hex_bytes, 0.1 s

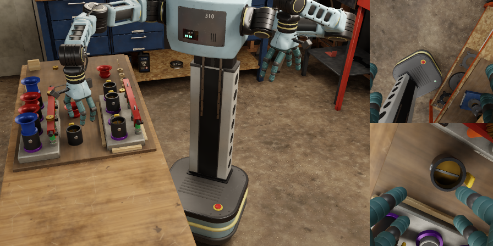R -343 729 1177, 0 100 0, -69 0 73, 51, tips 19 -33 131, 19 34 131, -19 34 131, -19 -33 131. L 312 569 1205, 0 100 0, -77 0 -63, 112, tips 19 66 131, 19 -66 131, -19 -66 131, -19 66 131. Base. Camera 1702, 0 54 84, 100 -1 0

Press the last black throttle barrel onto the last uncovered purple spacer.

84C83283A7FF8028CC8B0800800800800800800800800800800800800800800800800800800000800800800800800800800800800800800800800800800
